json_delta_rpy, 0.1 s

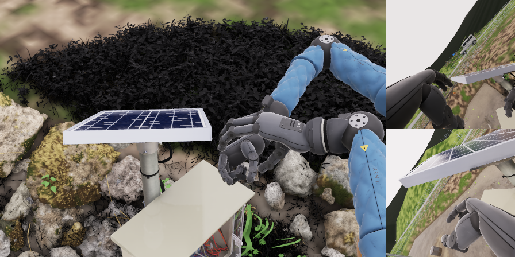R 463 -116 1521, 2 100 -4, 96 -3 -29, 16, tips 17 24 123, 25 68 125, 6 44 75, -13 40 67. L 470 -30 1692, 57 -9 -82, -74 38 -55, 75, tips 17 -1 123, 28 -92 125, 6 -93 125, -17 -93 121. Camera 603 684 2398, -3 -74 -67, -100 6 -1

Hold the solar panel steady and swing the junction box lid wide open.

{"right": {"position": {"x": 6.5, "y": 0.2, "z": -2.1}, "rotation": {"roll": 3.2, "pitch": 0.1, "yaw": -0.8}}, "left": {"position": {"x": -1.3, "y": -4.8, "z": 0.3}, "rotation": {"roll": -0.1, "pitch": -1.0, "yaw": -0.8}, "grip": 0.77}}
